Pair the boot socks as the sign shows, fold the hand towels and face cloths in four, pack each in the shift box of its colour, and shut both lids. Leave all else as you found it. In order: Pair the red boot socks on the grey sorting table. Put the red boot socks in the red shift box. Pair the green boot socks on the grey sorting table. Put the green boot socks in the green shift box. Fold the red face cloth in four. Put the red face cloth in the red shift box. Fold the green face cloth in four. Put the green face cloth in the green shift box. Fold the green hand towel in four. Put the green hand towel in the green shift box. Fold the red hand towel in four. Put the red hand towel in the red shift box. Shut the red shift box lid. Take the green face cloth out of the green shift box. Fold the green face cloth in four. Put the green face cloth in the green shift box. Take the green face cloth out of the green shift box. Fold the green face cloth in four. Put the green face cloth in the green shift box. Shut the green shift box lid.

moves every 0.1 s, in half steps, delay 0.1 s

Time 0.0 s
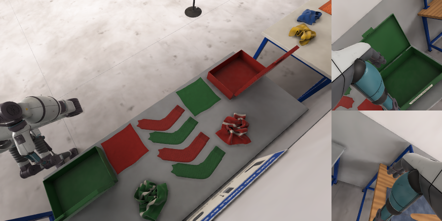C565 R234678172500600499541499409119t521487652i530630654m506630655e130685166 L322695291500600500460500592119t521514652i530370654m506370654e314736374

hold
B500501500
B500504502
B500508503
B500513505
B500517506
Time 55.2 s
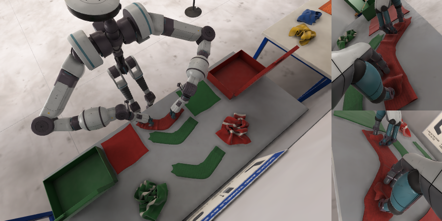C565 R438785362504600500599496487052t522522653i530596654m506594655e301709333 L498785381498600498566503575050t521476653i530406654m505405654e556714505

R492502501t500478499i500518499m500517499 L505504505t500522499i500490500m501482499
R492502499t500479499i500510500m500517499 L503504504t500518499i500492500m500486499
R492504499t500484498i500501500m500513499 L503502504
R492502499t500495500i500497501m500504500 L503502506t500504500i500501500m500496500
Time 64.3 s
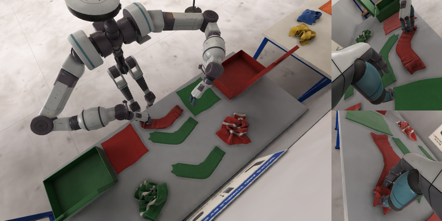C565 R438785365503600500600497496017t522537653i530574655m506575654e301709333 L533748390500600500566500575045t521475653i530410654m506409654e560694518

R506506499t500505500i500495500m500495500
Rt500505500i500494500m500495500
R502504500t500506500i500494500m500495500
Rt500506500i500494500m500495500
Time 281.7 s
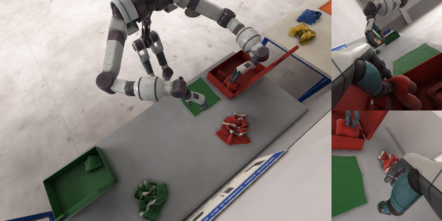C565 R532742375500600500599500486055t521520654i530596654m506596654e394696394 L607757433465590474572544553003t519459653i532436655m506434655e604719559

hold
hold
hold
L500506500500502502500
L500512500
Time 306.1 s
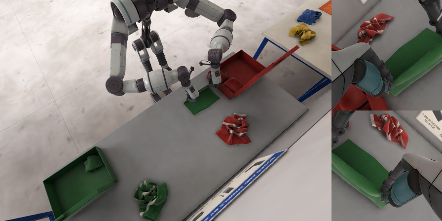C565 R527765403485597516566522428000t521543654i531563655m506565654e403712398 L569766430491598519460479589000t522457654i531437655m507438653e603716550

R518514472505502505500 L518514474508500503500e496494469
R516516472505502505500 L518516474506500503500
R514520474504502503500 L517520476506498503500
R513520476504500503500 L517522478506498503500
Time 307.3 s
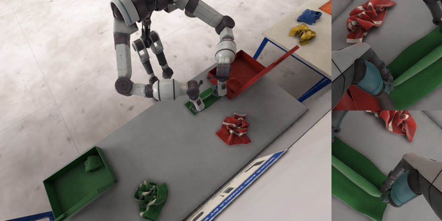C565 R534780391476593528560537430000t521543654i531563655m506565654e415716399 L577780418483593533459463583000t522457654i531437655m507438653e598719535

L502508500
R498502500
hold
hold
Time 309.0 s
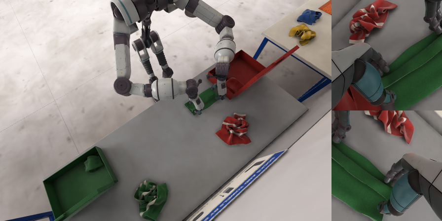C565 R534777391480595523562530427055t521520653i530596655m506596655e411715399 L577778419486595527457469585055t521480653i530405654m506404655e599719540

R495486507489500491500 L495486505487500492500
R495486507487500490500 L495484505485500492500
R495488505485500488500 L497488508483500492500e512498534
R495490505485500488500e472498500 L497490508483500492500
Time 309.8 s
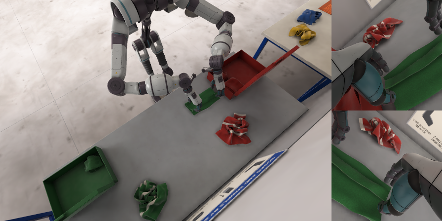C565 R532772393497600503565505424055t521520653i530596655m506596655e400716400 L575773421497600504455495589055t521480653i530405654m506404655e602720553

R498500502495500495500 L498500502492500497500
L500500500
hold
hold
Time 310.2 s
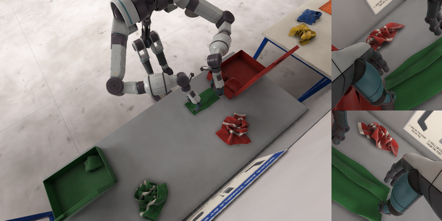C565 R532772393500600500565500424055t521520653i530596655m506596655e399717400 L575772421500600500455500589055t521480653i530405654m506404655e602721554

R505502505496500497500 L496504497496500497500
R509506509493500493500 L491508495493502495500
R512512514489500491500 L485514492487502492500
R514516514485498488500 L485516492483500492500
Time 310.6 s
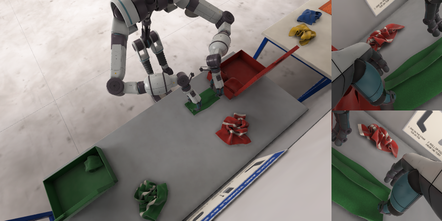C565 R534773394503600496565495424055t521520653i530596655m506596655e399719401 L574773420502600496456505590055t521480653i530405654m506404655e601723555

R513522512484498486500 L487522494481500491500
R509524505484500486500e488524513 L493524495481500489500
R506526501483500488500e490522513 L499526494483500490500
R505524495487500488500e490520513 L505524493485500492500
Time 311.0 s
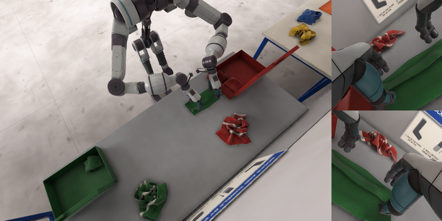C565 R537777396513598485564480426055t521520653i530596655m506596655e397724404 L572778418509598483456519588056t521480653i530405654m506404655e598729559

R508518487493500493500e497512508 L510518487490500497500
R513508478e508504501 L515508480
R518500474e512498498 L518500474
R518502474e513498496 L516500474
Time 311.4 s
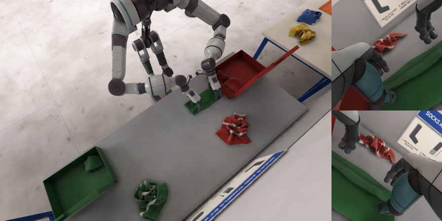C565 R539780392517597480563474427055t521520653i530596655m506596655e398726405 L575781415511597477457525587056t521480653i530405654m506404655e597731558

R517500476e513496496 L516500474
R515500476e512496498 L515500476
R515494476e512494498 L517496476
R515494476e513496496 L515496476
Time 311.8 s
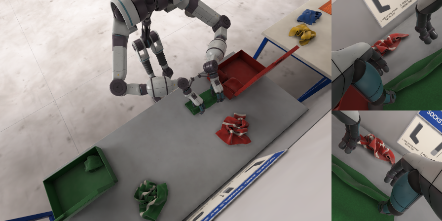C565 R543780387517597481563475427055t521520653i530596655m506596655e401725404 L578780409511597477457525587056t521480653i530405654m506404655e597730554

R515494476e513496496 L515494476
R515494476e513494496 L515492476
R518490474e515492496 L517490476
R515492476e515494496 L515494478
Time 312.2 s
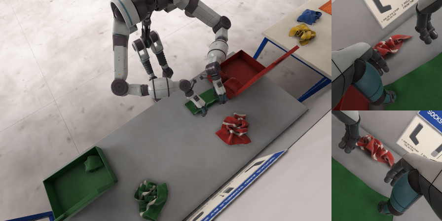C565 R546778382517597481563475427055t521520653i530596655m506596655e404723403 L582779404511597477457525587056t521480653i530405654m506404655e597729550

R515488480e513492494 L513488478
R513482481502500500500 L511480479502500500500
R510476485504500503500 L510476485504500501500
R506472489504500503500 L507474491506500503500
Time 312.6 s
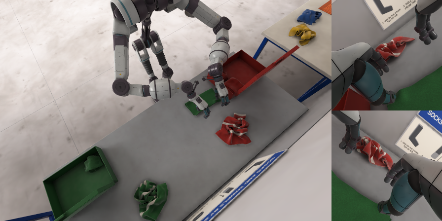C565 R549776377516597482563476426055t521520653i530596655m506596655e407721401 L584776399511597479457524587056t521480653i530405654m506404655e597727546

R503474494504500503500 L505474495e509476489
R502476498504500503500 L502476498e509480493
R502480498 L502482498502500500500e505488495
R502490500 L500490500
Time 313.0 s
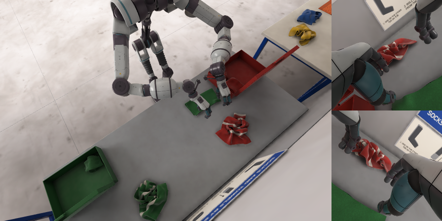C565 R550770376514598484564479426055t521520653i530596655m506596655e408718400 L585771398510598481457522587056t521480653i530405654m506404655e598723544

R500496498 L500494500
hold
hold
hold
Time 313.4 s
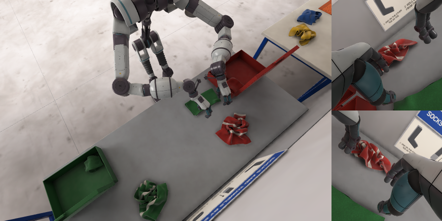C565 R550769376514598484564479426055t521520653i530596655m506596655e408718400 L585770398510598481457521588056t521480653i530405654m506404655e599723544

R496496499500494502500t500504500i500496500m500496500 L501494504502504500500
R490490497501486504500i500498500m500499500 L503486508504508503500
R484484496503478504500t501514498i500492499m500496499 L504478513504510503500
R480482495503472504500t500502500i500498500m500498500 L502474514506514503500
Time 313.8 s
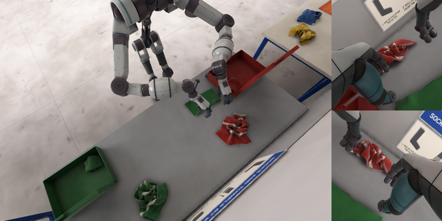C565 R548767376513598486571481432047t522525653i530592655m506594654e405715399 L586767400508598483461519590056t521480653i530405654m506404655e600720545

R480484495503470504500t500506499i500495499m500497499 L502474516506514503500
R481484493503470504500t499496500i500501500m500499500e469460488 L506474517506514503500
R482484496505470505500t499497500m500499500e473458488 L506476517506514503500
R482484496505470505500e477462491 L506474515506514503500
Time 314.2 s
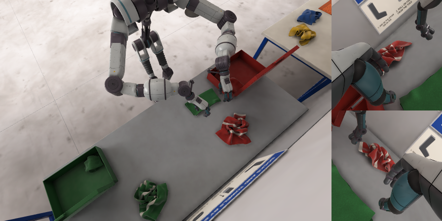C565 R544764375511599491585485449043t521527653i530590654m506591654e399707396 L586762404505599486470515594056t521480653i530405654m506404655e604714548

R482486498505470505500e479466491 L504478517506514503500
R482488498505470505500e483468492 L504476517506514503500
R484488498503470504500e487470494 L504478517506514503500
R484488498504470503500 L504476515506516503500
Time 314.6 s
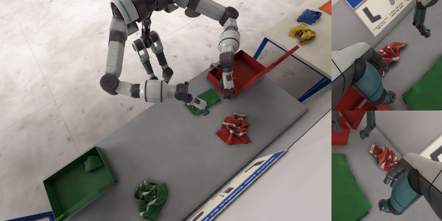C565 R540762374509599495594490469045t521525653i530590654m506591654e396700395 L587757407503599489480511597056t521480653i530405654m506404655e606709551

R484492500503470504500 L504478515506516503500
R484494500503470504500 L502480516506514503500
R486492500501470504500 L502480514504514501500
R484494502502470502500 L504480515504516501500
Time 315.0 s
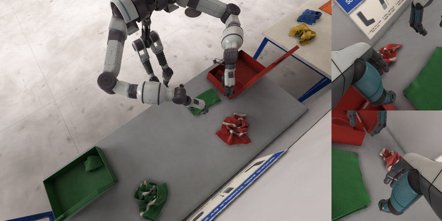C565 R536760375507600498600493493045t521525653i530590654m506591654e394697394 L588752411501600493493507599056t521480653i530405654m506404655e608705553

R484494502502470502500 L502480516504516501500
R483496504501470504500 L502480516504514501500
R485496504501470504500e508494497 L502482514504514501500
R485496504499470504500 L502482514504516501500
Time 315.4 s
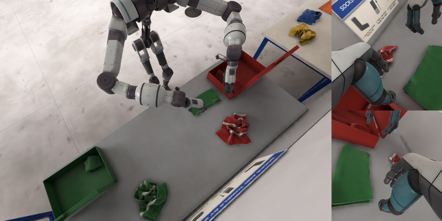C565 R533759376505600500599495513045t521525653i530590654m506591654e394696394 L588748414500600495503505600056t521480653i530405654m506404655e609702555

R485496504499470504500 L502482514504516501500e507480505
R485498506501470504500 L502484514504514501500
R485498506501470504500 L502484514504514501500
R487496504499470504500 L500484514504514501500
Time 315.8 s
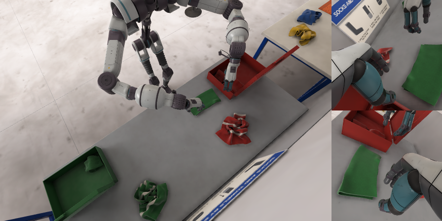C565 R529758377502600500593498538045t521525653i530590654m506591654e396697394 L588744418500600498515502599056t521480653i530405654m506404655e610699556

R489498507499472504500 L500488512504514501500
R489500505499478504500 L500490512504512501500
R492500503501484504500 L501492508504508503500
R494500503501488504500 L501494506502506502500
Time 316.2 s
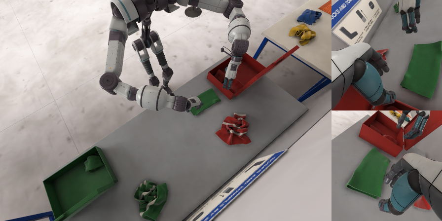C565 R527758378501600500586500551045t521525653i530590654m506591654e399698394 L588742420500600500522500597056t521480653i530405654m506404655e611697557

R498500502
R500500500500498500500
R500500500
hold
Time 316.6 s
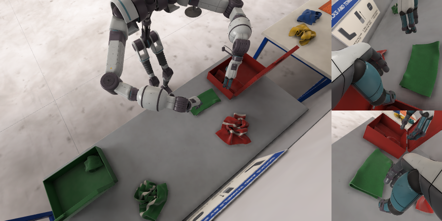C565 R527758378500600500585500553045t521525653i530590654m506591654e400698394 L588742420499600500524500597056t521480653i530405654m506404655e611697557

R500502502
R503508510
R508514519e502500500
R510524528e502504500
R512528534
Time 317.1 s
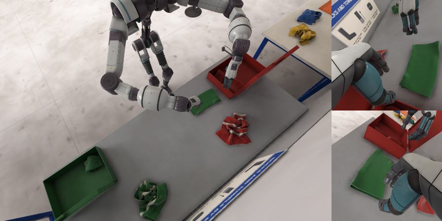C565 R527760381500600500585500553045t521525653i530590654m506591654e400698394 L588742420499600500524500597056t521480653i530405654m506404655e611697557

R511538536
R512536534500500498500
R510540530
R509542525500500498500
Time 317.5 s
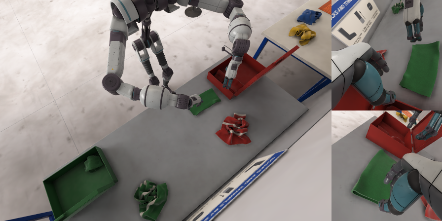C565 R530768388500600500585500553045t521525653i530590654m506591654e401703395 L588742420499600500524500597056t521480653i530405654m506404655e611697557

R509546523
R510546519500500498500e507518505
R508544515e507516505
R505538511e505516507
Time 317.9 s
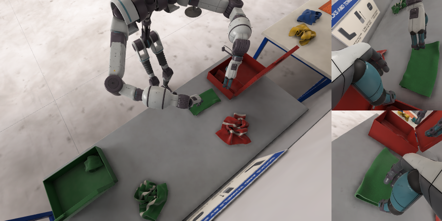C565 R532778393501600501585499553045t521525653i530590654m506591654e402707396 L588742420499600500524500597056t521480653i530405654m506404655e611697557

R501530506e503516504
R502520502500500498500e502510502
R500514502
hold
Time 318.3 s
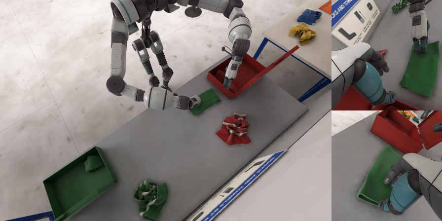C565 R532784394502600501585498553045t521525653i530590654m506591654e403709397 L588742421499600500524500597056t521480653i530405654m506404655e611697557

hold
R500500500
hold
R500502500
R500506500
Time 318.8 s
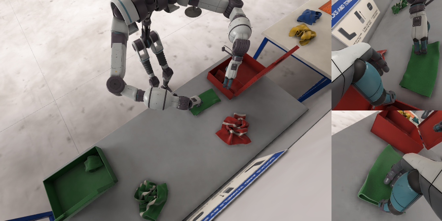C565 R532784394502600501585498553045t521525653i530590654m506591654e403709397 L588742420499600500524500597056t521480653i530405654m506404655e611697557

R500508500
R500508500
hold
hold
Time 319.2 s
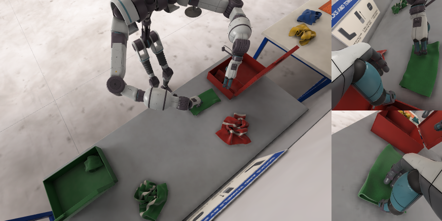C565 R533785394502600501585498553044t521525653i530590654m506590654e403710397 L588742421499600500524500597056t521480653i530405654m506404655e611697557

R500506500t500500501i500501501m500501501
hold
R500506500
hold
Rt501499500
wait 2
Rt500505500i500496500m500497501
R504508503t500506500i500494500m500495500
R506506503i500494500m500495500
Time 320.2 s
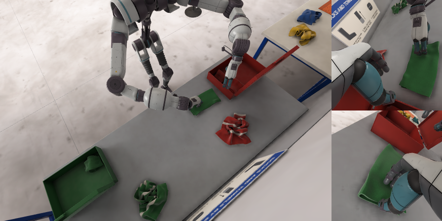C565 R533784394502600501584497553039t521528654i530588655m506588655e403710397 L588742421499600500524500597056t521480653i530405654m506404655e611697557

R504506503t500506500i500493500m500494500
R504508503t500505500i500493500m500495500
R504508503t500505500i500493500m500495500
R504506503t500505500i500492500m500495500
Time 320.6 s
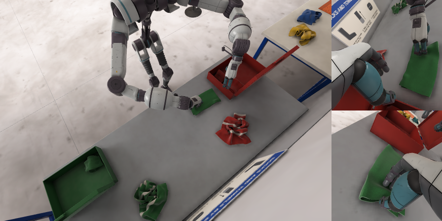C565 R534784395503600501585497553028t521533654i530582655m506582655e404710397 L588742421499600500524500597056t521480653i530405654m506404655e611697557

R504506503t500506499i500492499m500495500
R504508503t500506500i500491499m500495500
R504508503t500506500i500491499m500495500
R504508503m500495500
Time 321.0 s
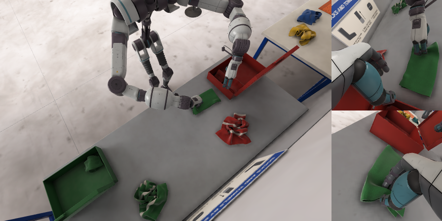C565 R535784396503600501585497553016t521539654i530574655m506577654e405710397 L588742421499600500524500597056t521480653i530405654m506404655e611697557

R504508503t500506499i500492499m500495500
R504508503t500507499i500498499m500495500
R504508503t500503499m500495500
R504508503m500495500
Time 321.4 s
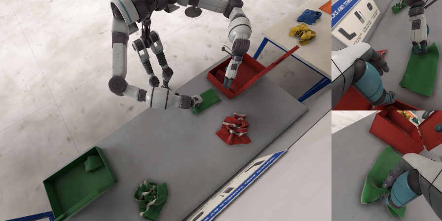C565 R536784396502600501585498553010t521540654i530571655m506571655e406710397 L588742421499600500524500597056t521480653i530405654m506404655e611697557

R504506503m500494500
R504506503m500494500
R502508502t501509498i500496499m500498499
Rt502522494i499489496m500495497
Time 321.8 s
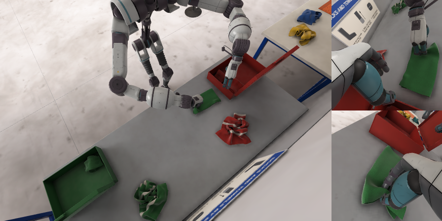C565 R537784397502600501585498553009t521539654i530570654m506567655e406711397 L588742421499600500524500597056t521480653i530405654m506404655e611697557

Rt504533488i499482493m501492495
Rt504535487i499481492m501491495
Rm501490495
hold
Rt505533487i500482493
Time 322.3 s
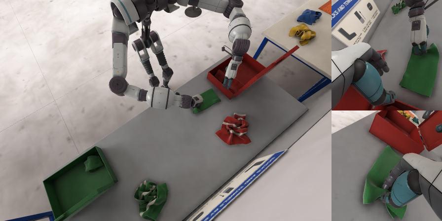C565 R537784397502600501585498553003t520543654i529567654m506567654e406711397 L588742421499600500524500597056t521480653i530405654m506404655e611697557

Ri500481492
hold
Rm501489496
R498502498
R493496495t505534486m500489495
R485490490502498502500i500481492
R476486485
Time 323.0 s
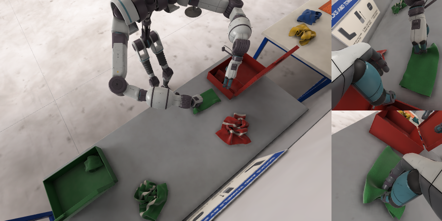C565 R535783395501600501584498554002t520543654i529566654m505566654e405710397 L588742420499600500524500597056t521480653i530405654m506404655e611697557

R470488482
R466494481
R464498479500500502500t505535486
R465498477
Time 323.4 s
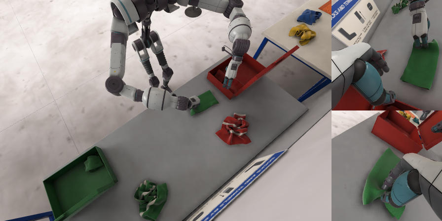C565 R528781392501600501584499554002t520543654i529566654m505565654e400709397 L588742420499600500524500597056t521480653i530405654m506404655e611697557

R465498477i499481492m502490495e474488499
R465498477
R467498477
R465500477500500502500
